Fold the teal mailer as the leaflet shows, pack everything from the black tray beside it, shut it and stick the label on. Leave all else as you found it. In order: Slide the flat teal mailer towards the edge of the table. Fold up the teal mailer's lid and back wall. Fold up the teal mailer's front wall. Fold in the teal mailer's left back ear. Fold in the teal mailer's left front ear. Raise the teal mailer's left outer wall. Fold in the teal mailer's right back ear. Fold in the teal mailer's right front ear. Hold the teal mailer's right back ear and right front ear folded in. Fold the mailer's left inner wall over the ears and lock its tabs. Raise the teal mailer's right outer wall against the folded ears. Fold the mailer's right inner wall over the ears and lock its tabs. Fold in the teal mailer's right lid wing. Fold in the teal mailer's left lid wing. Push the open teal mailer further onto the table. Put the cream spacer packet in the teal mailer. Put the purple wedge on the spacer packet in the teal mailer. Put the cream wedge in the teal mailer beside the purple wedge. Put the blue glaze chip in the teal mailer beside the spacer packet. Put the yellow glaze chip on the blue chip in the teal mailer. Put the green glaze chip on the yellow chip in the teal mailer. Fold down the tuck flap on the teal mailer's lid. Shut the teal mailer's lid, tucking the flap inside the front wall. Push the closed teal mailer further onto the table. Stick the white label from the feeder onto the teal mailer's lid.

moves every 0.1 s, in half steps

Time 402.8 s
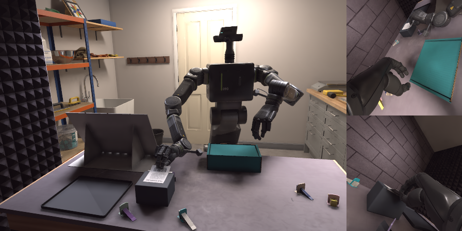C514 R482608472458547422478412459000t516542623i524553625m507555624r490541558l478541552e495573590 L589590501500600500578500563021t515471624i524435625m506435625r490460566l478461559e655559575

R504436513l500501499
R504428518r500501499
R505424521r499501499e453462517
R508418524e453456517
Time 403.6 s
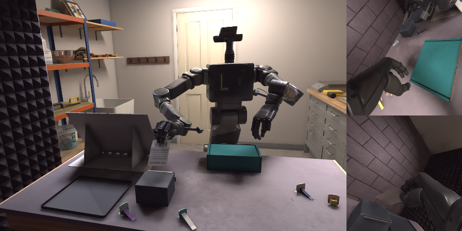C514 R483585478458547422478412459000t515542623i524553625m507554624r489542556l478542551e479561596 L589590501500600500578500563021t515471624i524435625m506435625r490460566l478461559e655559575

R502496501
hold
hold
Re502506501
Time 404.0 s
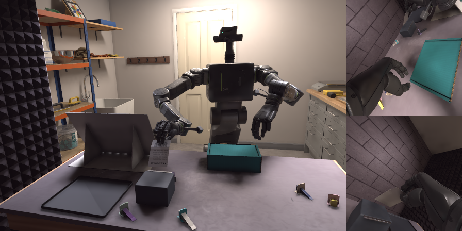C514 R483585478458547422478412459000t515542623i524553625m507554624r489542556l478542551e479561596 L589590501500600500578500563021t515471624i524435625m506435625r490460566l478461559e655559575

Re504522506
R504498502e507532508
Re510540512
Re512540513
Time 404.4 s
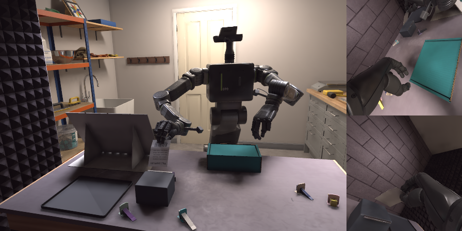C514 R483585478458547422478412459000t515542623i524553625m507554624r489542556l478542551e480566598 L589590501500600500578500563021t515471624i524435625m506435625r490460566l478461559e655559575

Re512540511
Re514536507
R501496503e513534509
Re511524505
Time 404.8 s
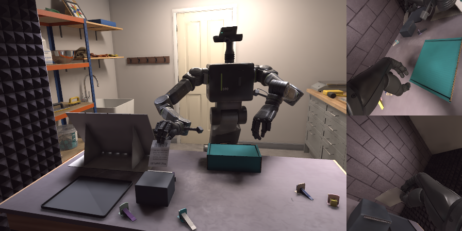C514 R483585478458547422477412459000t515542623i524553625m507554624r489542556l478542551e482573600 L589590501500600500578500563021t515471624i524435625m506435625r490460566l478461559e655559575

hold
hold
hold
R539496524500498500500
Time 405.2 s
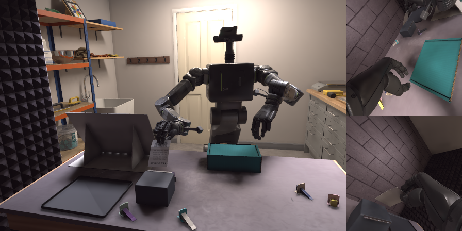C514 R483585478458547422478412459000t515542623i524553625m507554624r489542556l478542551e483575600 L589590501500600500578500563021t515471624i524435625m506435625r490460566l478461559e655559575

R574496544499496502500
R598496558
R598494558500498500500
R598496558500496500500e508516506
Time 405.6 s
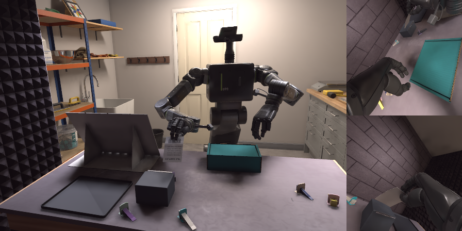C514 R496585486459547421479411459000t515542623i524553625m507554624r489542556l478542551e482579604 L589590501500600500578500563021t515471624i524435625m506435625r490460566l478461559e655559575

R599496557e513516502
R596496558500498500500e519520498
R597496556500498500500e527526496
R599496557500496500500e530526495
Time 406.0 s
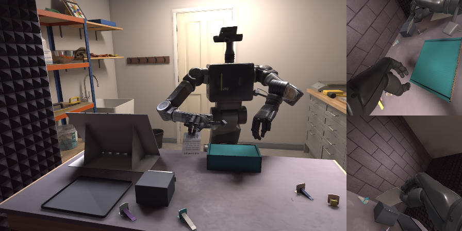C514 R518584498462547420480412458000t515542623i524553625m507554624r489542556l478542551e485583604 L589590501500600500578500563021t515471624i524435625m506435625r490460566l478461559e655559575

R597496556e535526493
R598496558500498500500e541528489
R598496558500498500500e546528489
R596496558500496500500e548528489
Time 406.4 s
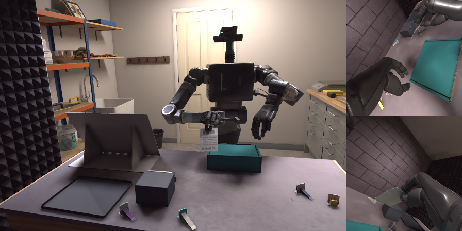C514 R536584509463547420480412457000t515542623i524553625m507554624r489542556l478542551e493588602 L589590501500600500578500563021t515471624i524435625m506435625r490460566l478461559e655559575

R597494556e555528488
R597496556500496500500e560528488
R592496553e560526488
R560498537
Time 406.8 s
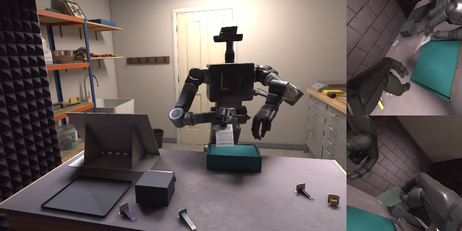C514 R555583520465547419481412457000t515542623i524553625m507554624r489542556l478542551e504593600 L589590501500600500578500563021t515471624i524435625m506435625r490460566l478461559e655559575

hold
R503498504
hold
hold
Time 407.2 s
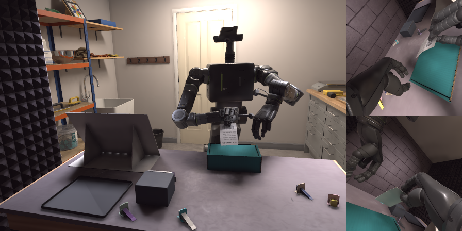C514 R558583522465547419481412457000t515542623i524553625m507554624r489542556l478542551e506594600 L589590501500600500578500563021t515471624i524435625m506435625r490460566l478461559e655559575

hold
hold
R499498502
hold
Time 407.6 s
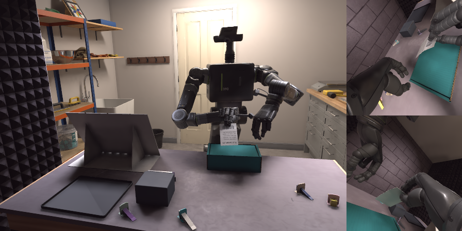C514 R558583521465547419481412457000t515542623i524553625m507554624r489542556l478542551e506594600 L589590501500600500578500563021t515471624i524435625m506435625r490460566l478461559e655559575

Rt502507498m499497499r500501500
R501498503
hold
hold
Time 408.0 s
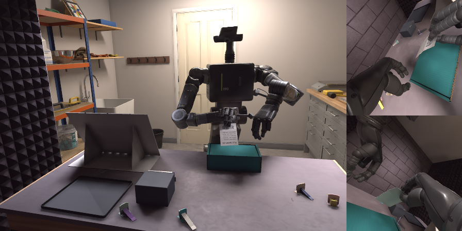C514 R558584521465547419481412457000t516542623i524553625m506555625r490543556l478542551e506594600 L589590501500600500578500563021t515471624i524435625m506435625r490460566l478461559e655559575

R501516503t501505498m500498499
R499532502t501503499i499497499m500499500
R498542504t501502499
R498540504r500500501l501500501
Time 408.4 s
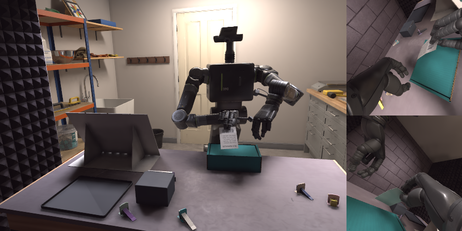C514 R558589522465547419481412457000t515542623i523553625m506555625r490543556l478542551e506596602 L589590501500600500578500563021t515471624i524435625m506435625r490460566l478461559e655559575

R500534509t501502499i500498499r500499502l501499501
R504524513t501502500i500499500l501499502
R507520517r500499502
R507518517t501502500e500504504 L496500504
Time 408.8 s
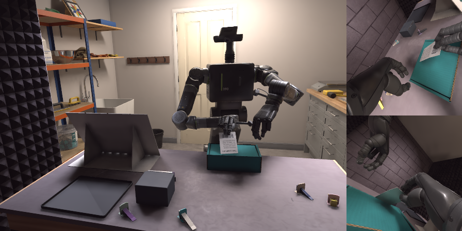C514 R558595523465547419481412457000t516541624i524553625m506555625r490542558l479541553e506598604 L589590501500600500578500563021t515471624i524435625m506435625r490460566l478461559e655559575

R505518516m500500499l500500501 L463510511
R506518514t501501499r500500501 L426522519
R504520513 L401530524
R504522513m500499500l501499501 L397532527
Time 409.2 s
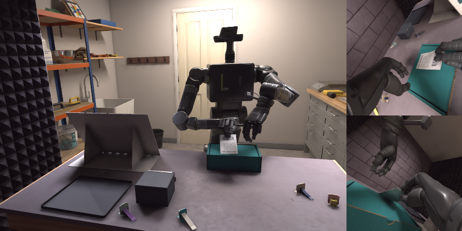C514 R560599526465547419481412457000t516541623i524553625m506555624r490542560l478541554e507599606 L577594503500600501578500563021t515471624i524435625m506435625r490460566l478461559e647561575

R505522512t500501500 L404538526e438500502
R506522510 L416544525e450492502
R507522508 L441548519e466490501
R507520508 L466544514e479496501
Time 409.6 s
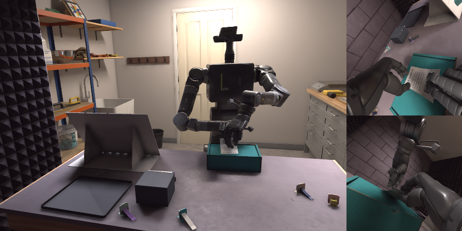C514 R560604528465547419481412457000t516540624i524553625m506555625r490542560l479540554e508601607 L560603508500600501578499563021t515471624i524435625m506435625r490460566l478461559e637560575

R509514505 L485538508e490500502
R509506500 L496530504e495504502
R507500499 L501516503e499504502
Rt501502500
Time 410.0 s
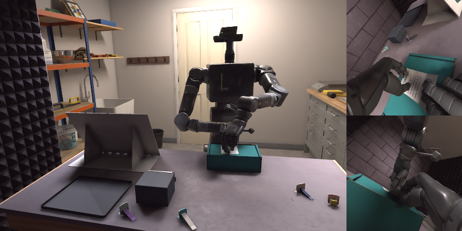C514 R561606528465547419481412457000t515540624i524553625m506555625r490542560l479540554e509602607 L558608508500600500578501563020t515471624i524437625m506436625r490460566l478461559e635560575

Rr500500501 L505510503
R502498501 Li500498501
Rt501503499
Rt501501500 Li500497501m501498501
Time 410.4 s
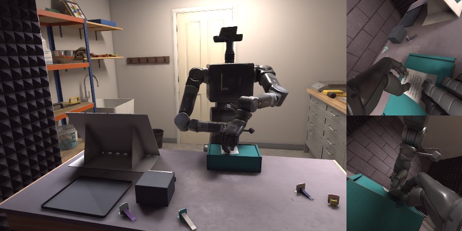C514 R561606528465547419481412457000t515541624i524553625m506555625r490542561l479540555e509602607 L558608508499600500578501563020t515471624i524437625m506436625r490460566l478461559e635560575

Rt500499500i500499500m500499500r500500499 L505510503501500498500t500500501
Ri500501500m500501500
Rt500498500i500502500m500502500 Li500496501
Rt500498500i500504500m500503500 Lt501501500m500498501
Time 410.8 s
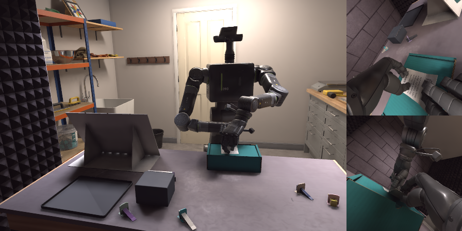C514 R562606528465547419481412457000t515539624i524553625m506555625r490542560l479540555e509602607 L558608508499600500578501563020t515470625i523436625m507435625r490460566l478461559e635560575

Rt500497500i500504500m500504500
Rt500491500i500508500m500507500r500500502l500500502
Rt501490499i500507500m500505500
Rt501491499 Li501496501
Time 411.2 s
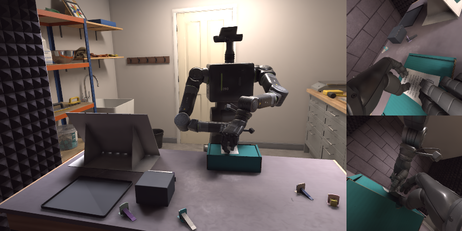C514 R562606528465547419481412457015t514531624i524561625m506562625r490541562l479540556e509602607 L558608508499600500578501563020t515471624i523436625m507436625r490460566l478461559e635560575

Rt501494499i500503500r500500502l500500502 Lm500498502
Rt501495500r500500502 Li501495501
Rt501495501r500500502l500500502 Lm499498502
R503500508r500500502
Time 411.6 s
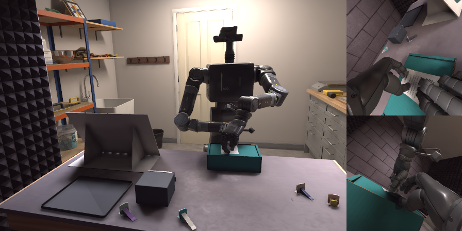C514 R561605528465547419481412457018t515531623i524563625m506563625r490541564l478540558e509602607 L558608508499600499578501563020t515471624i524435625m506436625r490460566l478461559e635560575

R504494513t501495502l500500501
R507492521r500499501
R510492530r500499501 Lm500496501
R510494534l501499501
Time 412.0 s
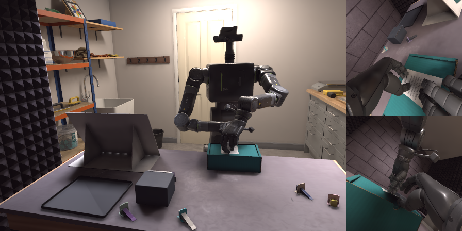C514 R562605530465547419481412457022t517526625i524564625m506563625r490541565l478540559e509602608 L557608508499600500578501563020t516472624i524436625m506437625r490460566l478461559e635560575

R510496534t498500500
R511498532t498502499 Lm501496502
R507500526t499504499 Lt499500500
R506498523
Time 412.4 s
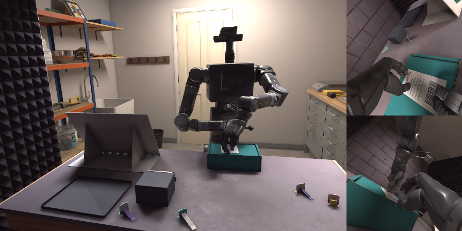C514 R563604535465547419481412457021t515527625i524564625m506563625r490540566l479539560e509604610 L558608509499600499578501563022t516472624i524435625m506435626r490460566l478461559e636560575

R504498524t500502500
R507490535e503516526 L504502502
R511474553e511528546 L504486502m500497501e505480494
R515458568e518536563 L507476517e527476491
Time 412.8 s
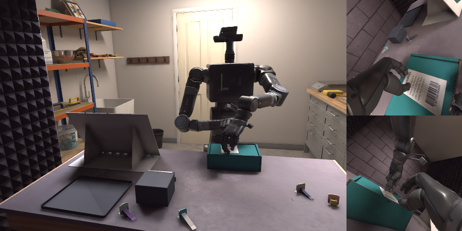C514 R565602543465547419481412457019t515530624i524564625m506563625r490540566l479539560e510607615 L558607509500600500578500563024t515472624i524433626m507434626r490460566l478461559e636559575

R515452577e519536564 L513474549i500501500m500499500
R512460564499500502500e516524544 L514488561i500503499m500502499
R509478536 L512506539m500503499
L505520512
